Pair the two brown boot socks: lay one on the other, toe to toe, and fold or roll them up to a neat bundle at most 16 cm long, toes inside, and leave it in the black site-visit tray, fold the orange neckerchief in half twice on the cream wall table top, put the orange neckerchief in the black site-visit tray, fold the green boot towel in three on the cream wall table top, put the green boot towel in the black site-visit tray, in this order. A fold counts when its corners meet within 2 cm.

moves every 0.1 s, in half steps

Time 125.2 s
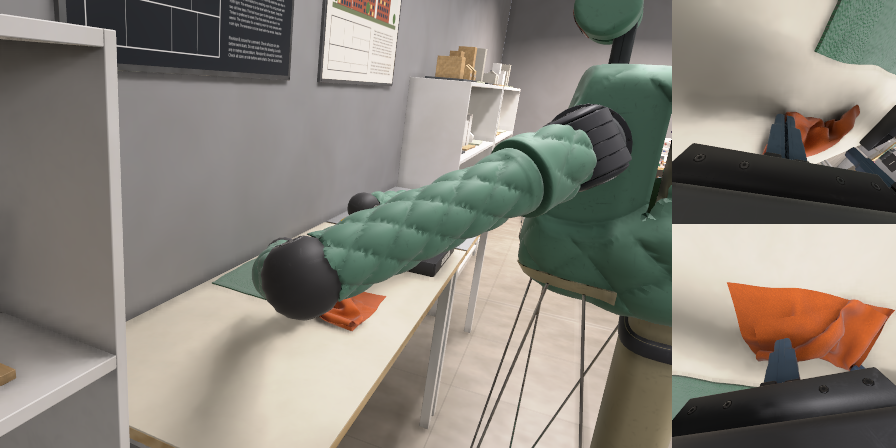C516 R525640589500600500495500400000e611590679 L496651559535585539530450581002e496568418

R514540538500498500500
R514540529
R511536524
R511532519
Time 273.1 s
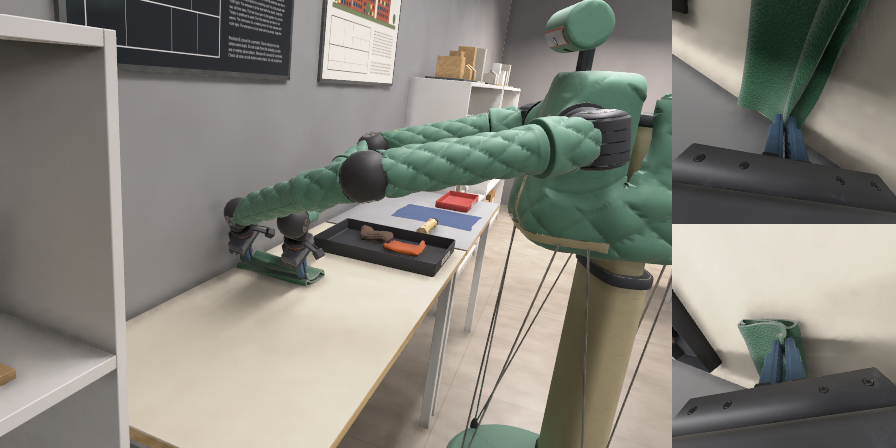C516 R486646611514587547461548422006e539555689 L441646636506584554468553421005e524549525

L504496503
R504498503
hold
hold
L499496503
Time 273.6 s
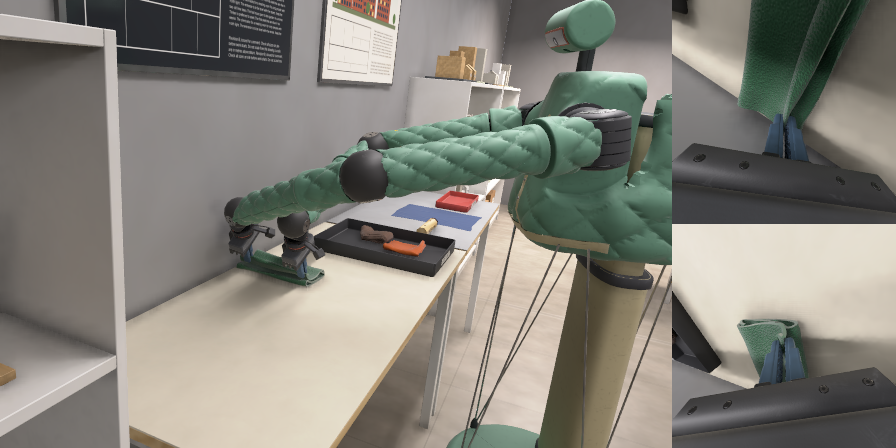C516 R486646611514587547461548422006e539556689 L441646635506584553468552421005e524549525

R503498505
L502496503
hold
hold
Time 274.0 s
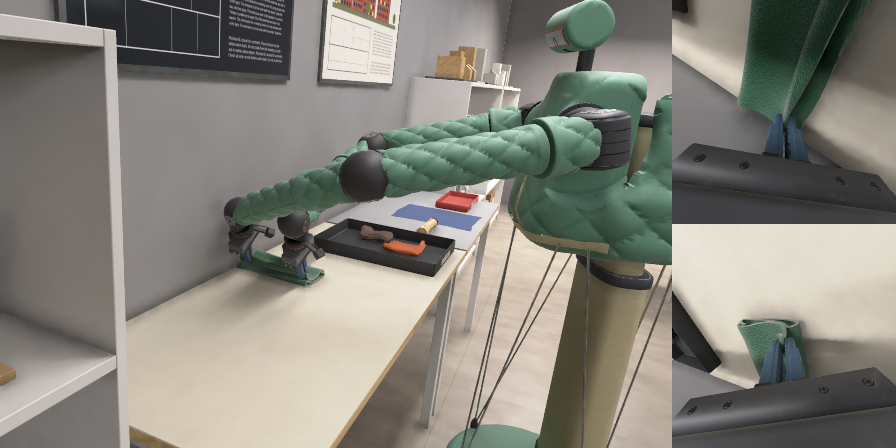C516 R486646612514587547461548422006e539556690 L441646636506584553468552421005e524549526

hold
R503496501500500500540 L501496502500498500540
R503496501500500500540 L501496502500498500540
R503498501500500500540 L501496502500500500540
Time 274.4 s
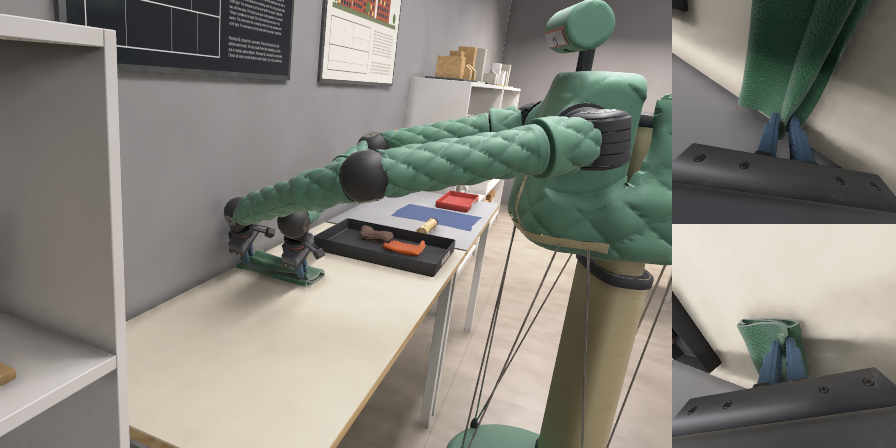C516 R486646612514587547461548422019e539556690 L440646636506584554469552421026e524549526

R503498501502500499540 L503496501500500500540
R503496501500500500531 L504496503500500500523
R503496501 L503496501
hold
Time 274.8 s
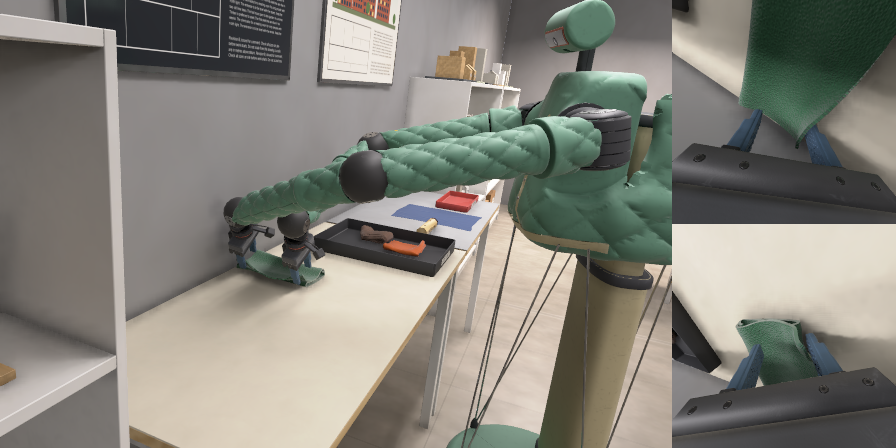C516 R486646612514587547461548422060e539556690 L441646636506584554469553421059e524549526

hold
R501492497 L501492497
R494480485 L496480484498500501500
R494464481491500505500 L494462481490500506500
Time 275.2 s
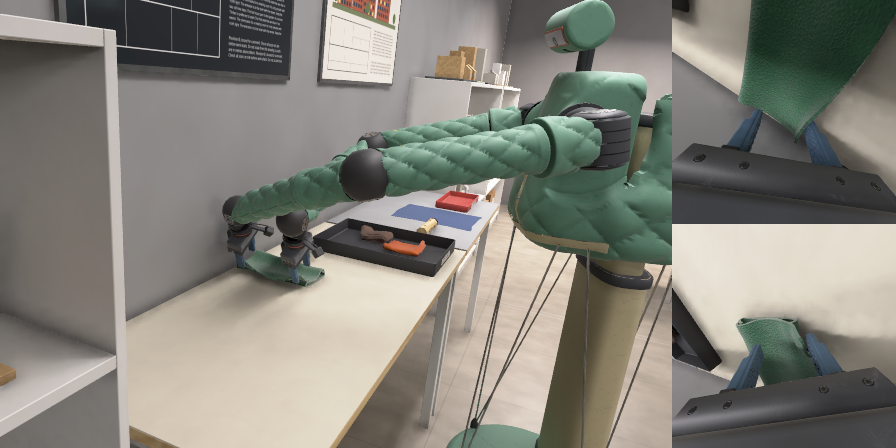C516 R485644609514588546460547421060e539555688 L439644633506585552468551420059e524548525

R501444493475500512500 L499442494471498514500
R511436519460498518500e515472601 L509434520454498521500e476392573
R526454550452500517500e533478637 L521450550447502525500e482394615
R536476569449500515500e555506652 L529472569447504525500e488422642
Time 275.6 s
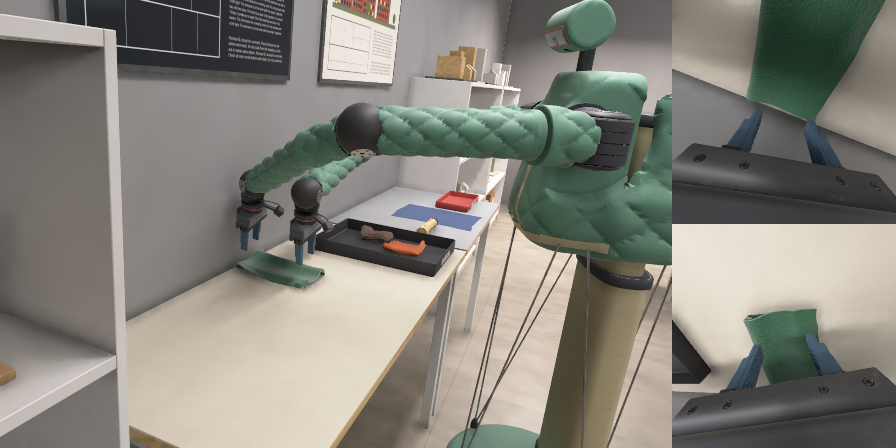C516 R488633615502598518456517412060e543549710 L442633640491597523462518409059e520525535

R540496576452500513500e572530650 L531492572453506522500e500460649
R538504568458502512500e576534632 L528500567458508519500e503502629
R533508555465502508500e545526569 L524504555465506515500e507524611
R523502537474500507500e555528575 L519502538475504512500e504524589
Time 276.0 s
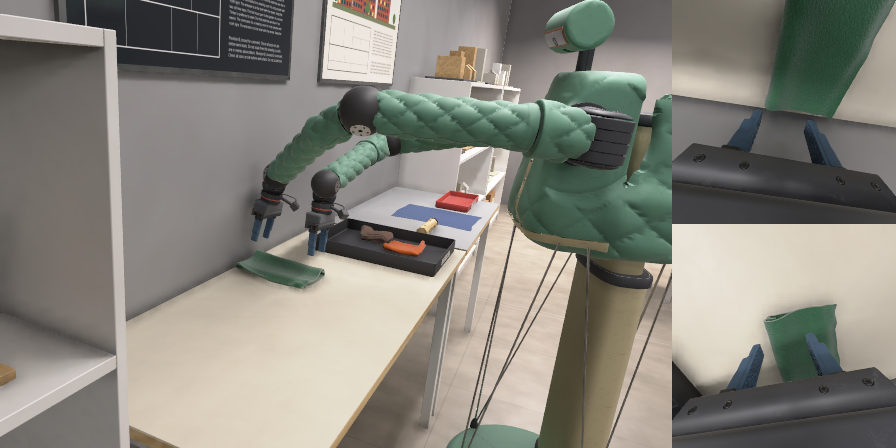C516 R495634628494599490456489411060e558553739 L447634652479598496458488410059e520517559

R513498516 L511498515e505520554
R508500507496500500500 L507498505
R503496496
hold
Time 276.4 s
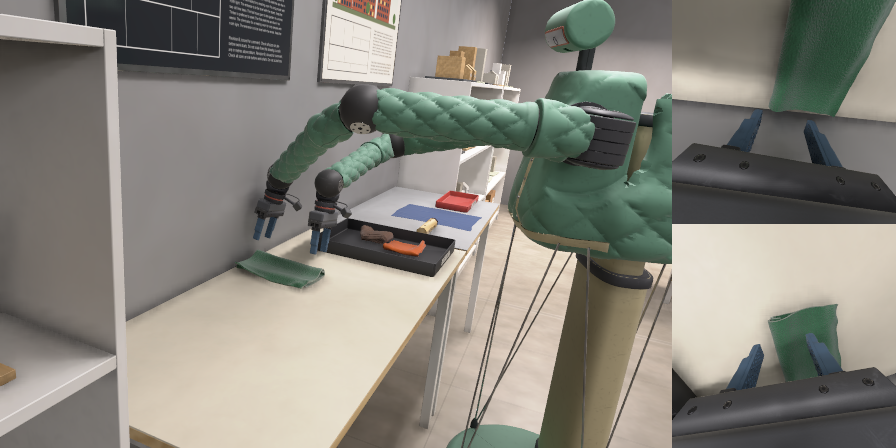C516 R496634630493599486456484411060e563555744 L448634654477597494458484411059e521516564

hold
hold
R503496498 L503496496
R503496496
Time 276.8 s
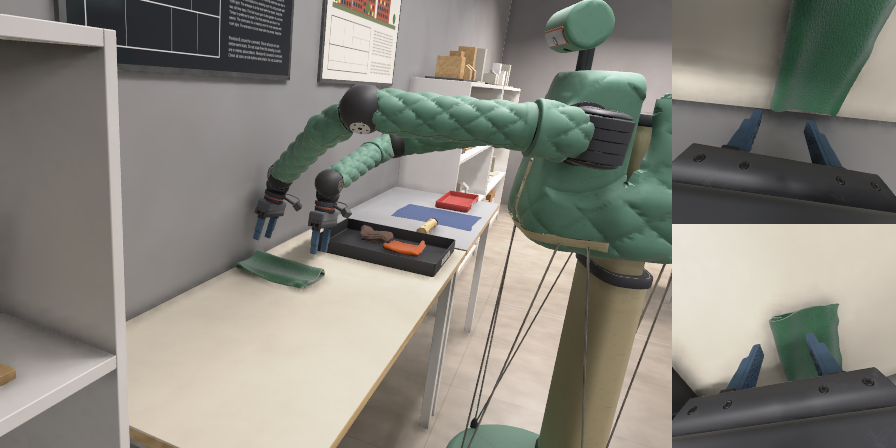C516 R496634631493599486456484412060e563555745 L448634654477597494458484411059e521516564

hold
hold
L503496498
hold
R502510495 L503508496e499544510
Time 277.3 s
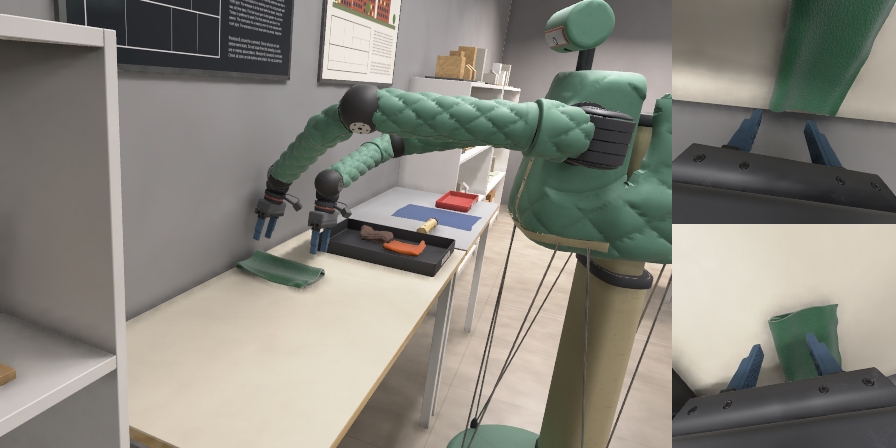C516 R496634630493599486456484411060e563555745 L448634654477597494458484411059e521516564

R499530489e493512488 L502528492e499568503
R498544488e495534478 L499544487e500578504
R495546487e498542476 L499548487e500570512
R498542488e496532477 L501540490
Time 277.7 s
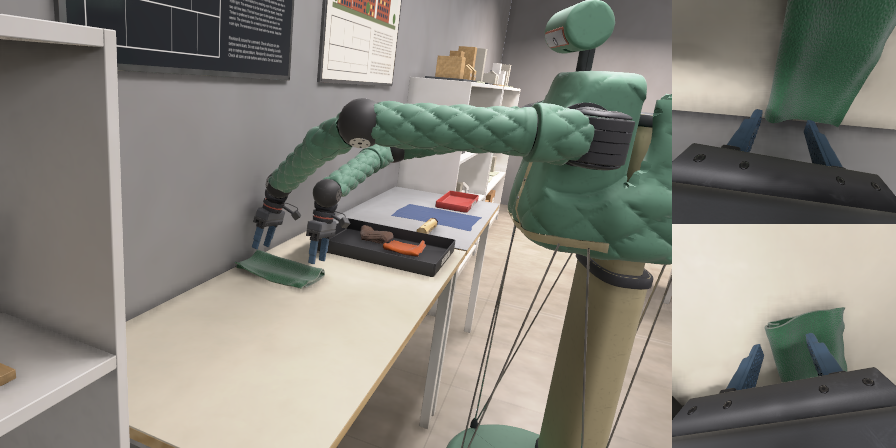C516 R495643628493599486456485411060e563560742 L448642652477597494458484411059e521525562

R500538491e496526480 L503536494
R501528497 L503528498
R504524500 L506524503
R506516506 L507516508
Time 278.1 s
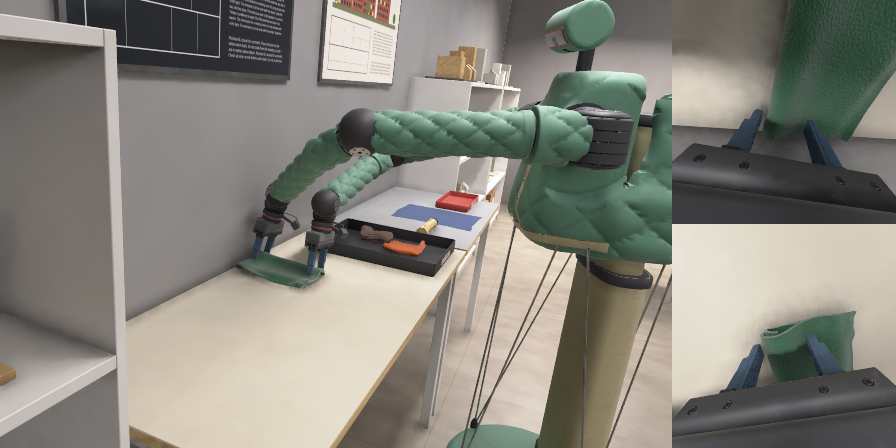C516 R495650628493599486456484411060e563563740 L448650652477597494458484411059e521530563

R508508510 L510508513
R507502512 L511500516
R508498514 L512496518
R507496512 L510496517
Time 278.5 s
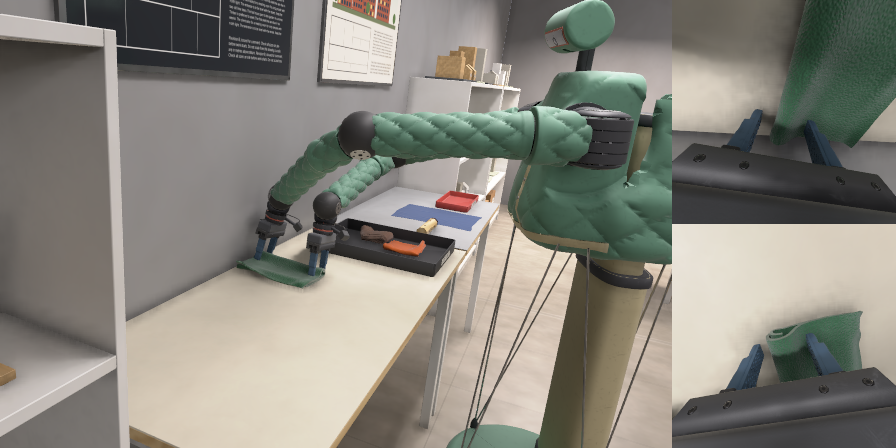C516 R496652631493599486456484412060e564564742 L450651656477597494458484411059e521532566

R508496510 L510496517
R507498508 L510496513
hold
hold
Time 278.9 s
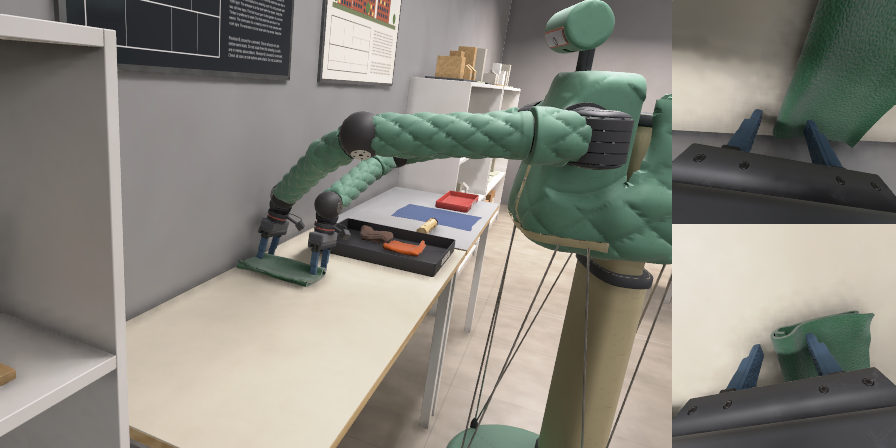C516 R497652632493599486456484411060e566564744 L451651659477597494458484411059e522532568

hold
hold
R504496503 L503496501
R506496506 L504496503
R507498508 L505496504
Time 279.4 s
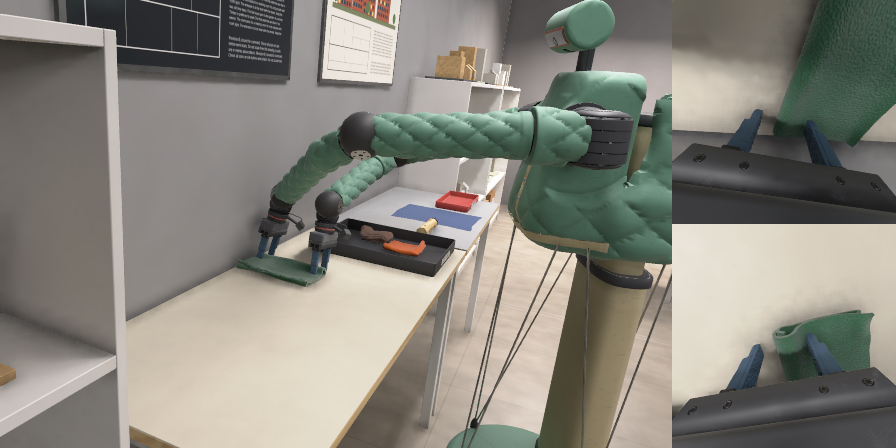C516 R498652634493599486456484411060e566564744 L451651659477597494458484411059e522532569

R507498508 L505494504
R505492504 L505492502
R502484499 L503484498
R502470495e494490497 L500468491
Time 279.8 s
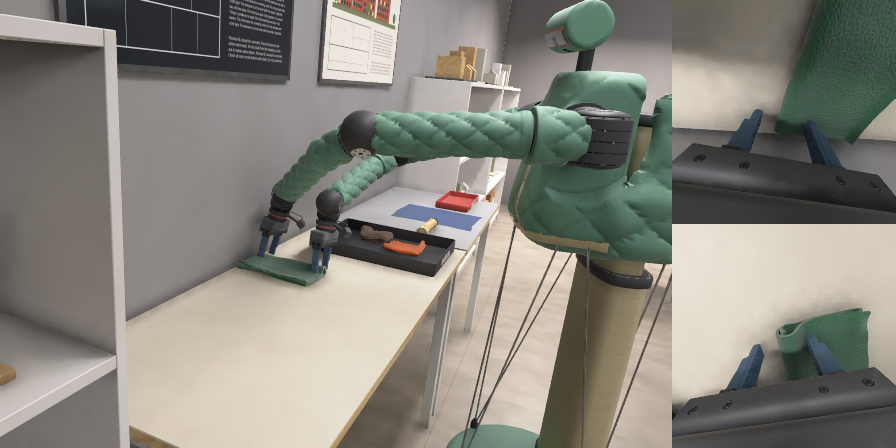C516 R498650635493599486456484412060e567563746 L452649660477597494458484411059e522531569

R500456491e487480493 L498454488
R498452488 L497452486
R497456486 L498456488
R500472491 L500474491
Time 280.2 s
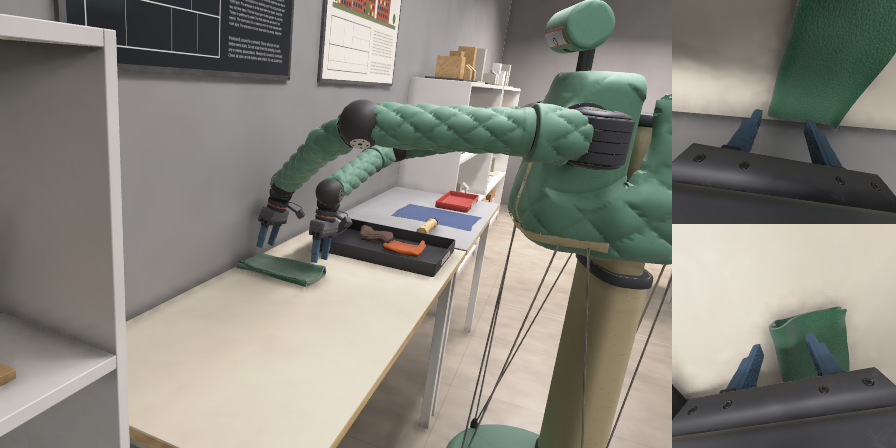C516 R497641632493599486456484411060e565559746 L451641657477597494458484411059e521525565

L500488496
hold
hold
R501498497
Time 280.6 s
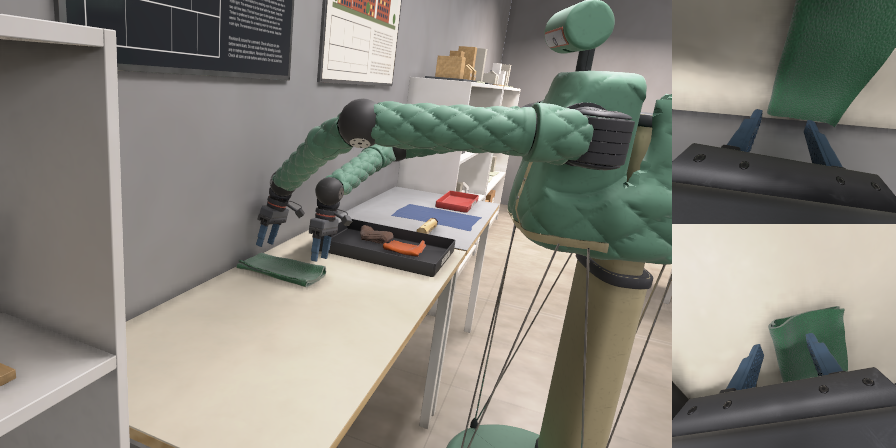C516 R497641633493599486456484412060e565558746 L450640658477597494458484411059e521524565

hold
L502496495
L502496495
hold
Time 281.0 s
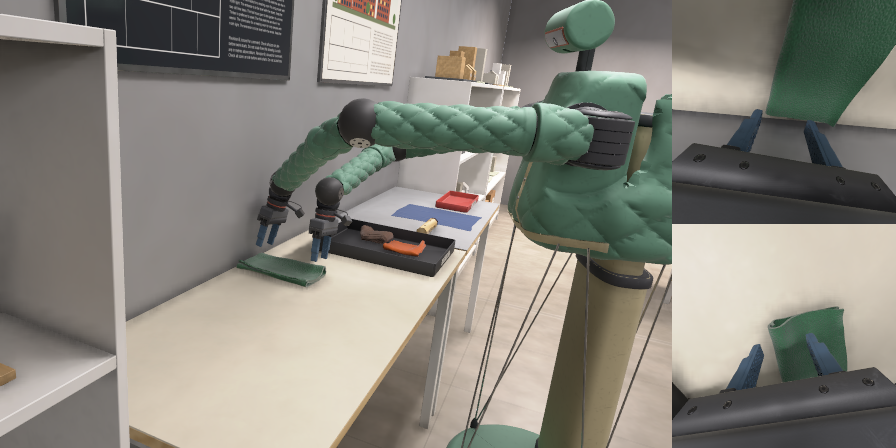C516 R497641632493599486456484411060e565558745 L450640657477597494458484411059e521524564

hold
R501522493498500501500 L501522497497500499500
R498548488 L501546497
R499554489 L501552497
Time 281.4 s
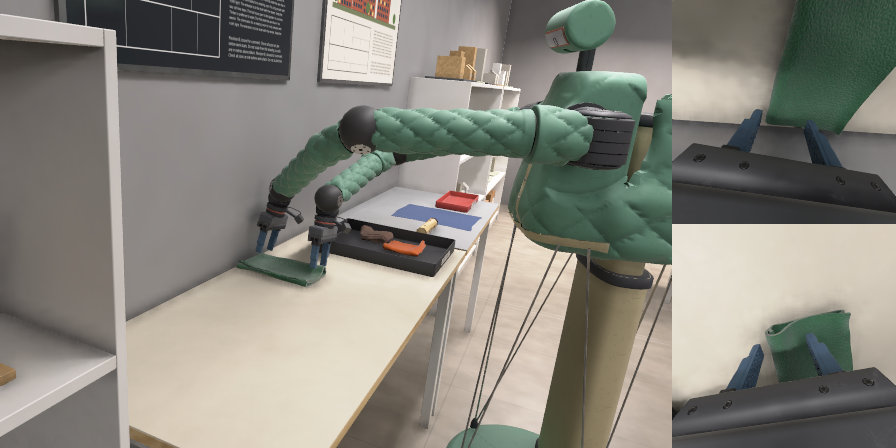C516 R497648631493599485456484412060e565562744 L450647657478597492458483411059e521529566

R499540494e497522483 L498540497
R503526498e498514488 L503526498
R503512498 L504514500
R503504498 L503502498
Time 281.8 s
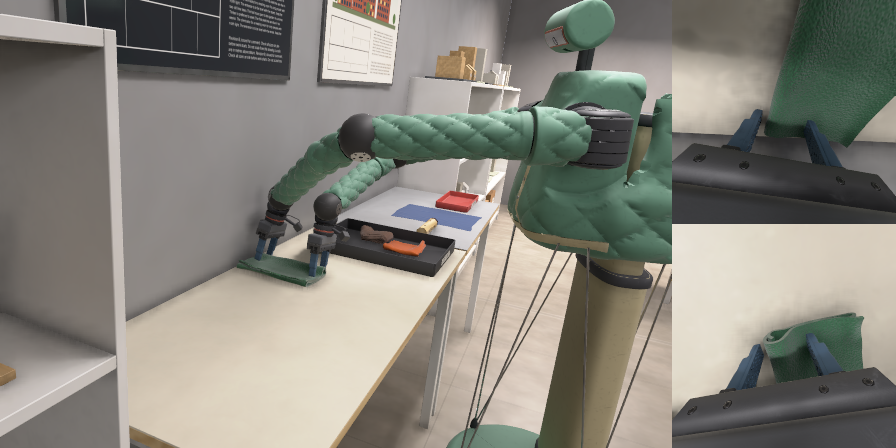C516 R496653631493599485456483412060e565564742 L450652657477597493458483411059e522533568

hold
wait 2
R502504499 L502502499
hold
hold
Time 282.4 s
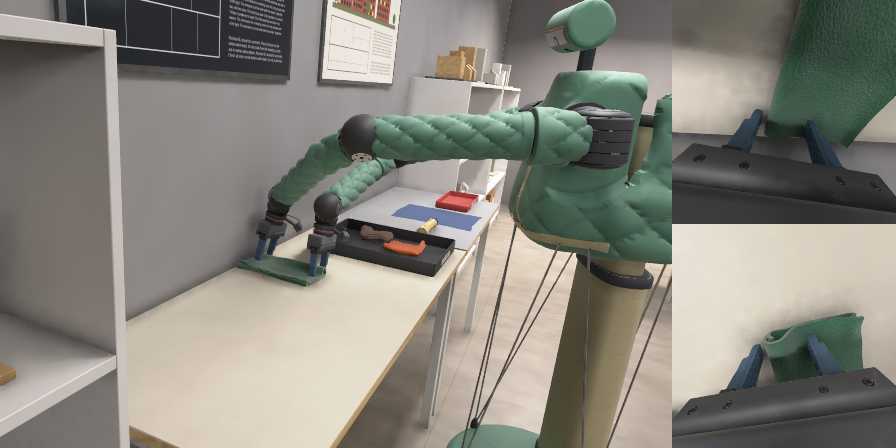C516 R496653631493599485456484412060e565565742 L450652657478597493458484411059e522534568

R501502497
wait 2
R502502495498500501495 L502502495498500501495
R501502493 L501502493
R499502489 L499502489
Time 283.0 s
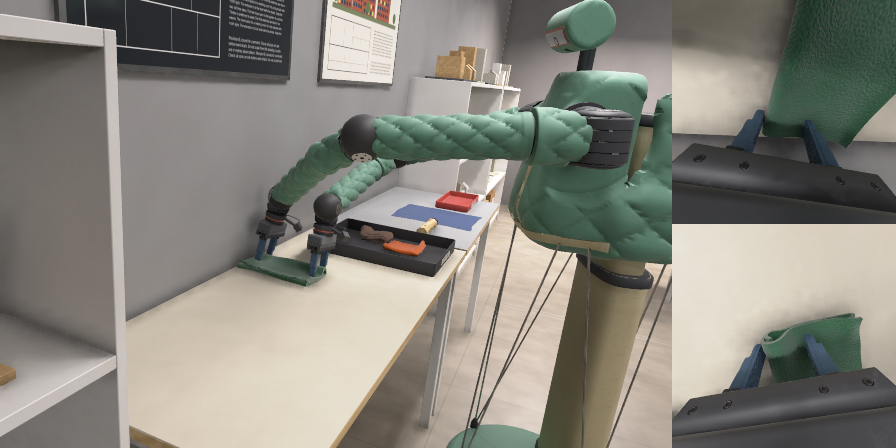C516 R496653631493599485456483412056e565565742 L450653657478597492457483411054e522534568

R497502490500500500495 L499502489501500502495
R496502489 L497502486
R499502489499500503495 L498502488498500501495
R499502489 L498500488
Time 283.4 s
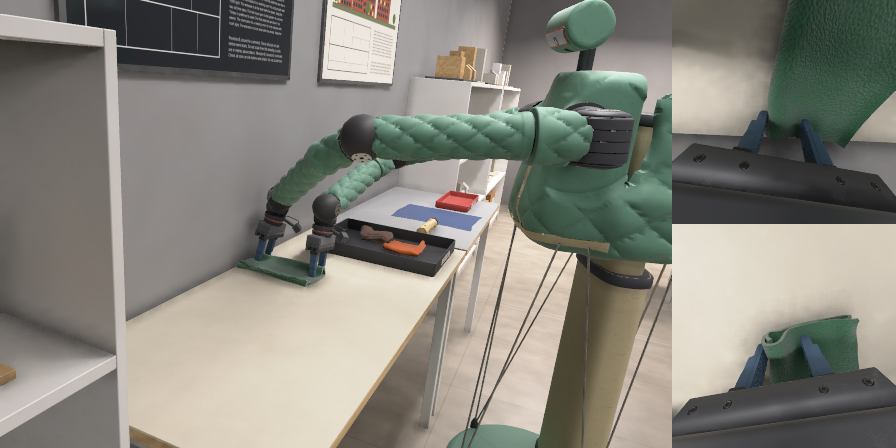C516 R495653629492599485456483412047e564565741 L449653655478597493457484411045e522534567

R500500491500500500495 L497500490500500500495
R497500490 L497500490
R498500492500500500495 L500500491500500500495
R500500491 L500500491
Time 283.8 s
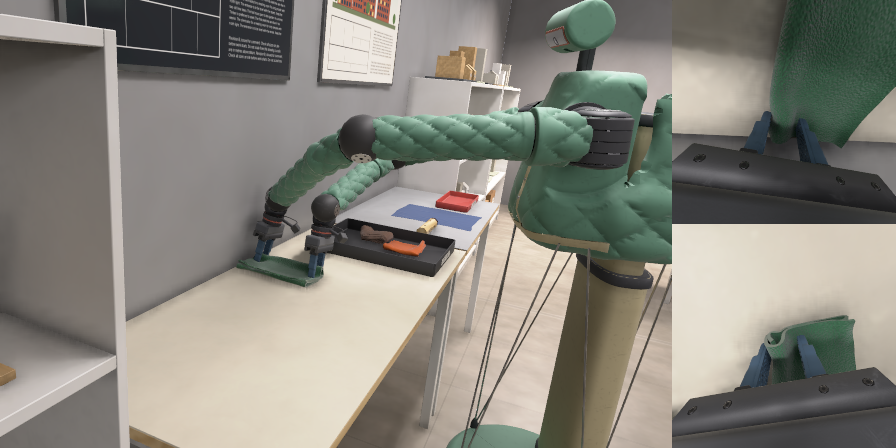C516 R495653627492599485456483412037e563565739 L448653653478597493457483411035e522534566

R501500493500500500495 L500500491501500502495
R500500491 L499500489
R500502491500500500495 L499500489500500500495
R499502489 L499500489
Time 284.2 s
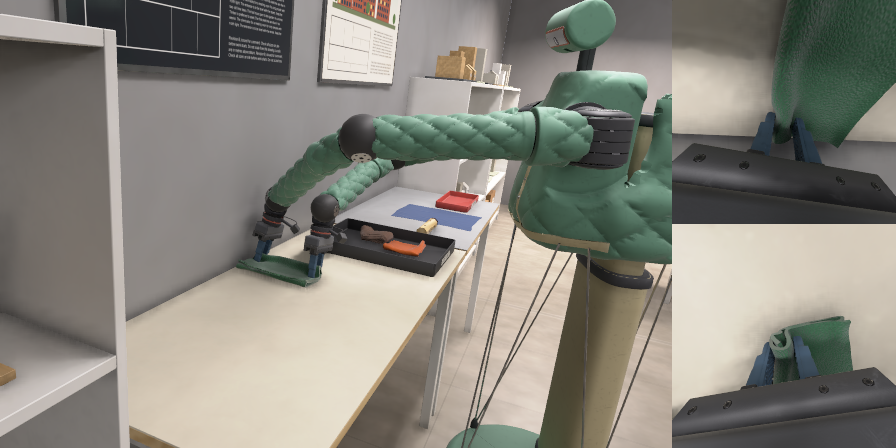C516 R494653626492599485456483412027e563566738 L447653652477597493457483411026e521534565

R500502491500500500495 L498500492500500500495
R500502491 L498500492
R501502493502500499495 L498502492500500500495
hold
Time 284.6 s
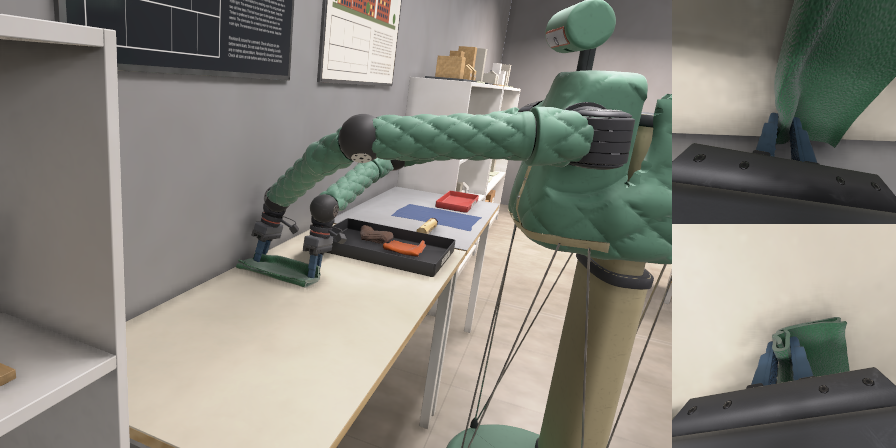C516 R493653625492598485456483412018e562566737 L447653651477597492457483411017e521534564

R502502499500500500495 L502502495502500499495
R502500499 L503498496
R502498499502500499495 L502498499500500500495
L502498499
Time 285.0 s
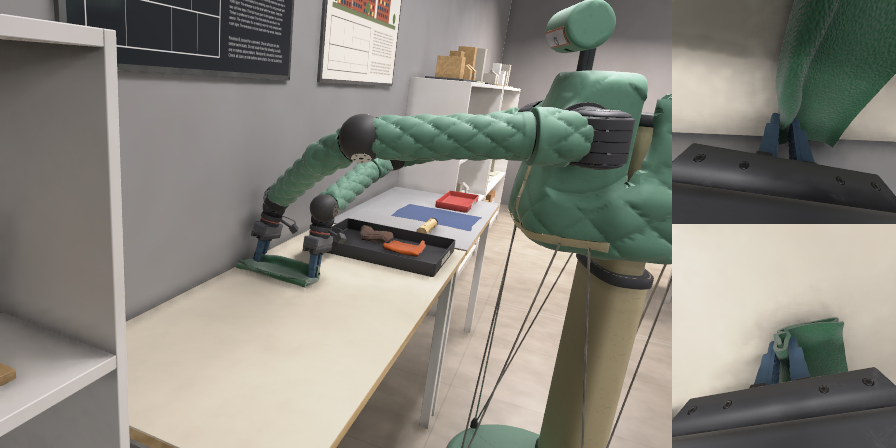C516 R493652625492598485456483412013e562566737 L447652651478597492457483411013e521533564

hold
R503500501500500500496
L502498499501500502496
R502500499500500500505
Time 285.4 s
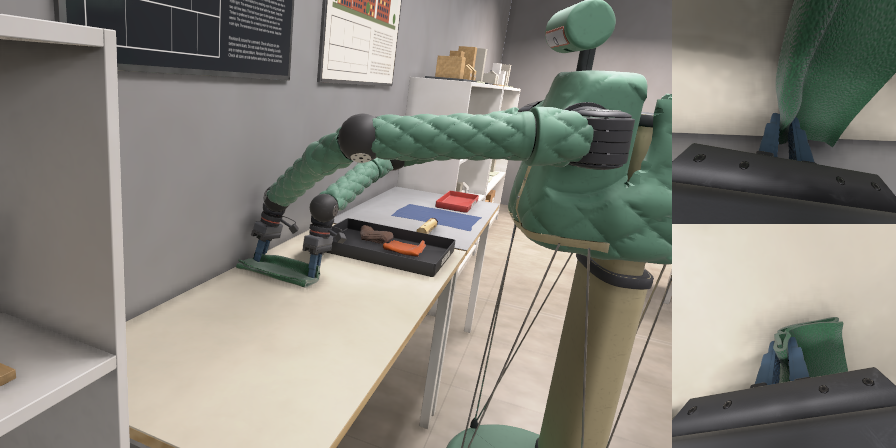C516 R493652625492598484456482412012e562566737 L447652651477597492457483411013e521533564

L502498499502500499505
L502498499502500499500
hold
R503496498502500499500 L502496499
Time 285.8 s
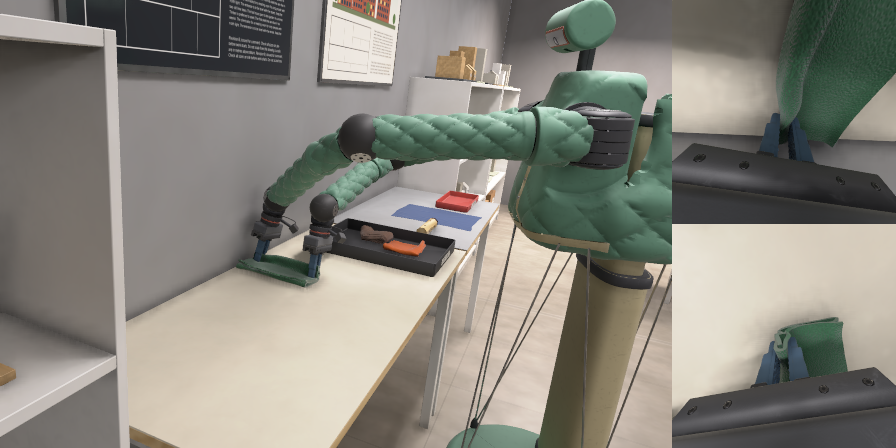C516 R493652625492598484456482412012e562566737 L447652651478597492457483411013e521533564

R505480493505500497500 L505480493506500499500
R506460485511500496500 L506458485510500497500
R510436476517500493505e463462463 L510436476515502494505
R516420471518500492500e459452459 L516420471516502491500
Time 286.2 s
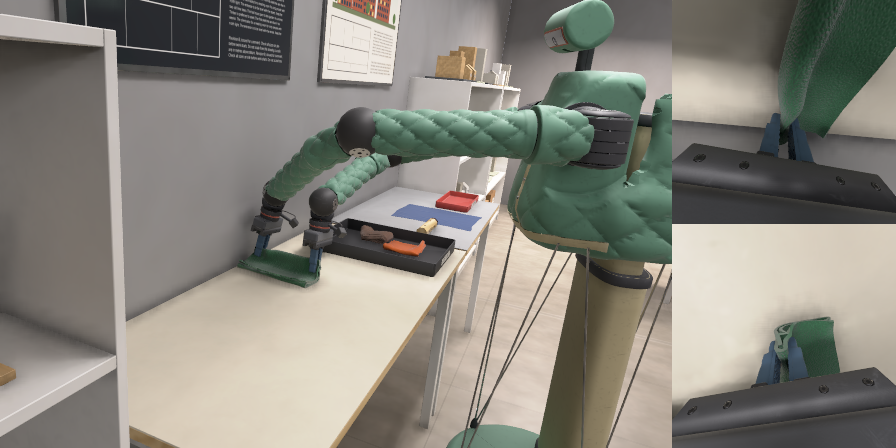C516 R494645622495599491456490411011e558561734 L448645648480598499456490411012e520528555

R526412472516500491500e467458466 L525412470514502492500
R536412478512500493500e476460477 L535410476510500494500
R544412480509500495500 L543410483507500496500
R548416483 L549414484
